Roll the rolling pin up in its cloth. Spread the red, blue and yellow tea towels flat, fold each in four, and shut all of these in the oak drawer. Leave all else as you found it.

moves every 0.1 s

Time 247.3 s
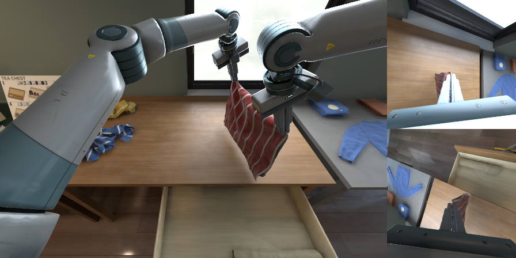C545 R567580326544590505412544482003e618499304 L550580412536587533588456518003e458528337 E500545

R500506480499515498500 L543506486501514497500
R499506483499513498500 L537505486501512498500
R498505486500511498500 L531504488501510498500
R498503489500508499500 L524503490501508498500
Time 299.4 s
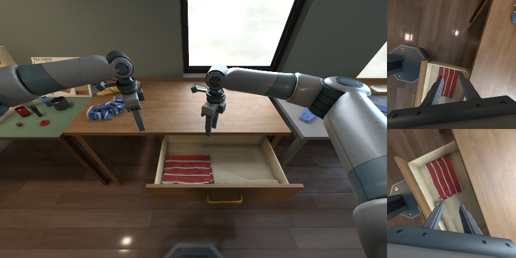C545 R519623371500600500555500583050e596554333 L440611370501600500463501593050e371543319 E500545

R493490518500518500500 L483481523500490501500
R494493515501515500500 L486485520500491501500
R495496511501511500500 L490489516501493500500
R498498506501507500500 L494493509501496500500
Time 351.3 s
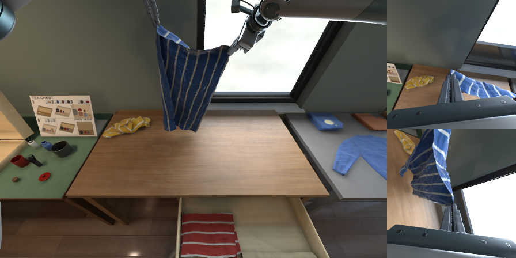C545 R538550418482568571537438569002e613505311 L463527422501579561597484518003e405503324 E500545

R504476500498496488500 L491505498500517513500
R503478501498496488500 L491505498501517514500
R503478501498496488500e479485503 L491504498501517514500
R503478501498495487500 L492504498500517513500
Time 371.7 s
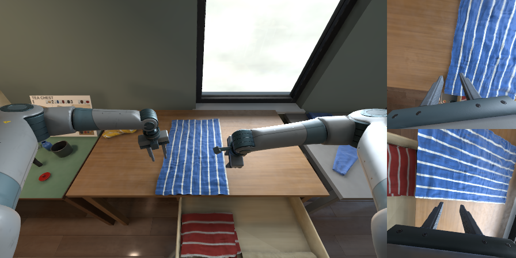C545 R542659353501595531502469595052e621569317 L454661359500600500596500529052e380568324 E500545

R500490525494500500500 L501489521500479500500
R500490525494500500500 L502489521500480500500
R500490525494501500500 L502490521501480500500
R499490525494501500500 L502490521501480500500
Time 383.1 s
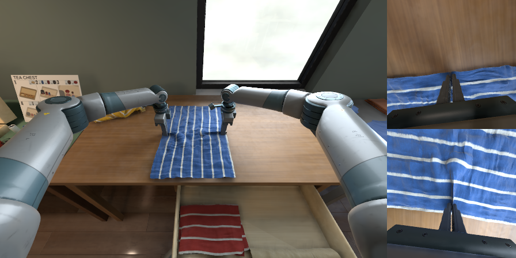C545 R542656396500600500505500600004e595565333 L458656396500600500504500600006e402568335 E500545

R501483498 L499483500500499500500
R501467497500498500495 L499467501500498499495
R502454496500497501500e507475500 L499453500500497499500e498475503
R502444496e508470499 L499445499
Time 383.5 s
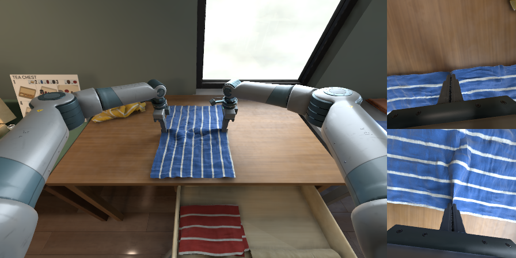C545 R543647395500600500503500600002e598560331 L458647395500600500502500600003e400564334 E500545

R503441497500499500500e505467500 L500441499500499500500
R503441497 L500441500
R503440498 L500440501
R504441497 L501441500500501500500
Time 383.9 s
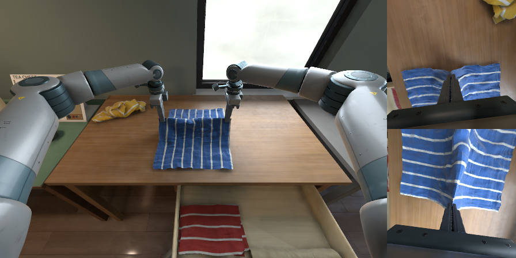C545 R544627394500600501502499600002e600548331 L458627396500600500501500600003e398552334 E500545

R505440497500501500500 L502440500e505468501
R506440496500503500500 L503440501500503500500
R507440495501504500500 L504440502501504500500
R509441494502505500500e505469493 L507441503502505500500
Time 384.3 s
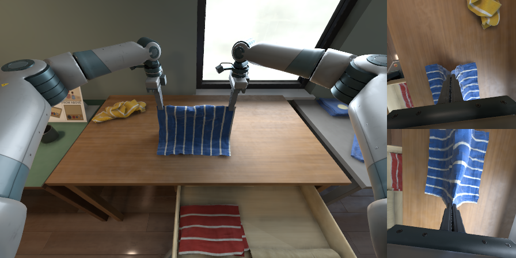C545 R546607394500600501504499600002e603539329 L459607397501600501504499600003e399542334 E500545

R510442492502505500500 L509442505502505500500
R511444490502505500500 L512443507503505500500
R511448489502505500500 L513447507503505500500e522472503
R509457490502504499500 L512456506502504500500
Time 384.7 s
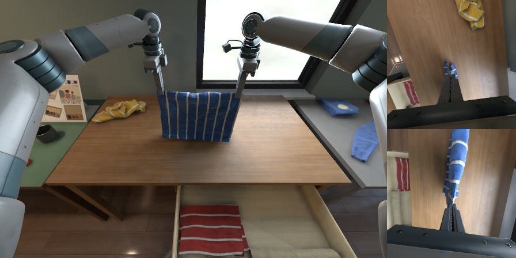C545 R549588391500600504510496599002e606528325 L462588399501600504510496599003e404532334 E500545

R507466492502503499500 L510467505502503500500
R504480495 L505481503
R502491497500501500500 L502491501
R500497499
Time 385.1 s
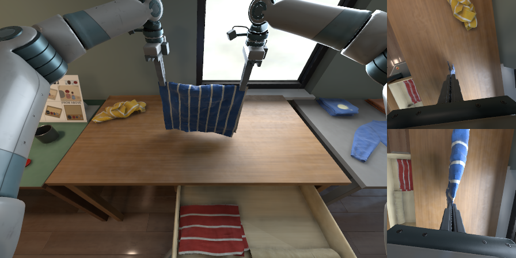C545 R551579389501600506513494599002e608524323 L465579401501600505513495599003e408527335 E500545

hold
hold
hold
hold
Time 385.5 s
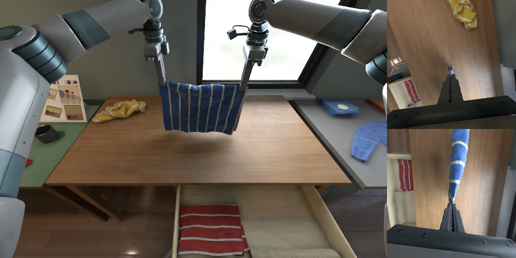C545 R551579389501600505513495599002e608524323 L465579401501600505513494599003e408527335 E500545

hold
hold
R499498498
hold
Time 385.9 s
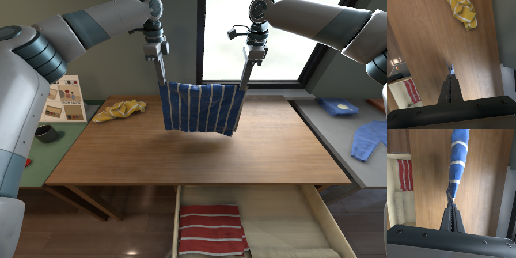C545 R551579389501600505513495599002e608524323 L465579401501600505513494599003e408527335 E500545

hold
hold
hold
hold
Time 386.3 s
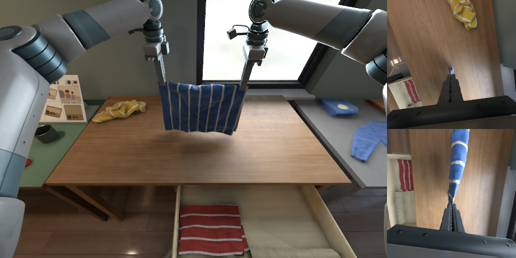C545 R551579389501600505513495599002e608524323 L465579401501600505513494599003e408527335 E500545

hold
hold
hold
hold
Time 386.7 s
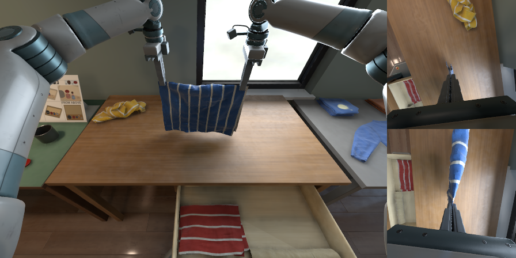C545 R551579389501600505513495599002e608524323 L465579401501600505513494599003e408527335 E500545

hold
hold
hold
hold
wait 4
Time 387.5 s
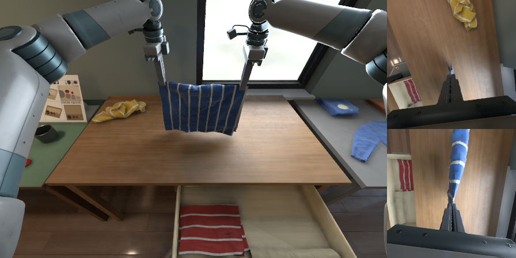C545 R551579389501600505513495599002e608524323 L465579401501600505513494599003e408527335 E500545

hold
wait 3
R501499496501502500500 L502499500501502501500
R503499492501504499500 L505498503501504501500
R506499487502506499500 L509498506502506501500
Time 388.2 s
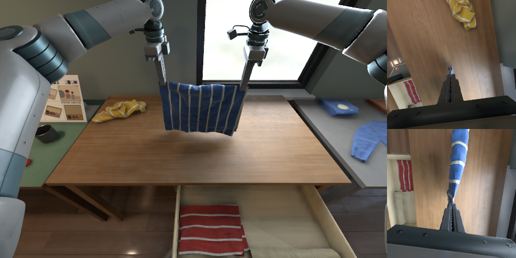C545 R551579388501600506515494599002e609524323 L466579401501600506515494599003e409527335 E500545

R508498483503508499500 L512498509504508501500
R510498479503510499500 L516498512505510502500
R512498475504512499500e519495486 L520498514506512502500
R513498472504514499500 L523498515507513502500
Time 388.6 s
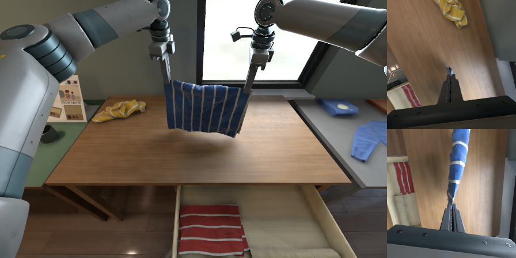C545 R554579382503599510526490596002e615523318 L471579406500599510526490596003e414527336 E500545

R513498470505515498500 L526498515507514502500
R512497470505515498500 L527498514507515502500
R511498470504515498500 L528498512507515502500
R510498470504516498500 L529498509508515502500e520499503
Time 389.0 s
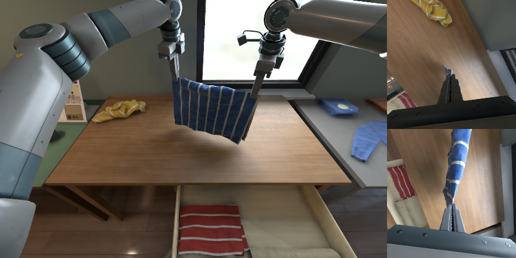C545 R559578372508599515542483589002e622520312 L480578411500598518542484589003e422527338 E500545

R509499470504516498500 L530498506508515501500e518499503
R507499470504516497500 L532498503507515500500e516500502
R507498469503515496500 L533498501506514498500e515503503
R506498470503515495500 L535498501506514498500e516505503
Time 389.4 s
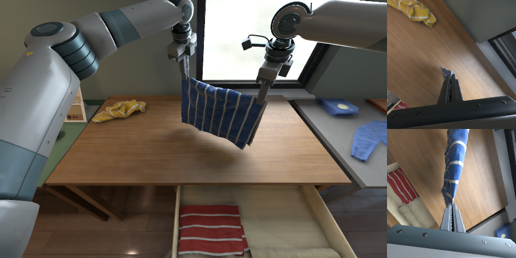C545 R562578362514597518557477579002e626519308 L491578413503597526557477579003e427526338 E500545

R506498470503515495500 L536499501506514497500e515505503
R506498470503516495500 L537499500506514497500
R506499469502516495500 L538499500506514497500
R505499469502516495500 L539499499506515497500
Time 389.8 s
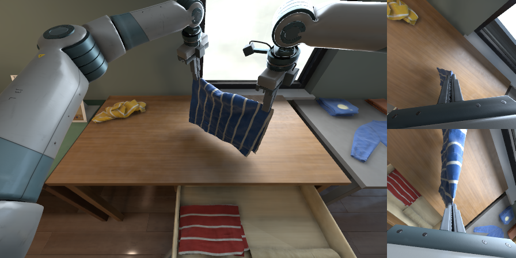C545 R564578352523596518569471566002e626516306 L504578413511594531568470567003e431528339 E500545

R505499470502515495500e496489498 L540499500507515497500
R504498470502515495500e493482496 L541498500507515497500
R504498471503516495500e491477495 L542498500506514497500
R503498471503516495500e490479497 L542498499506514497500
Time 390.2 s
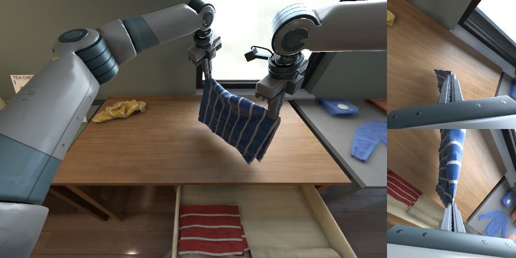C545 R566578342532593516578464551002e625510305 L519578414520592535578464551003e438529340 E500545

R503499472503516495500e490483499 L542499499506514497500
R503499472502516495500e489482499 L543499499506514497500
R503499474501516496500e489478496 L543499499505515497500
R502500474501516497500e487482498 L545499496504515497500
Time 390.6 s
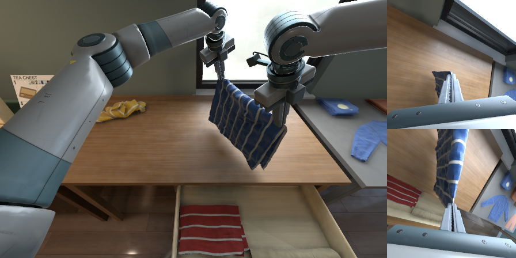C545 R567578333540591512584458534002e621503304 L534578414528589536584459535003e446532340 E500545

R501501475500516497500e490488500 L545501493503515497500
R501503475500516497500e492494503 L546503489502515498500
R501504476499516497500e493496504 L547504487502516498500
R501505478499516498500 L546504485502515498500
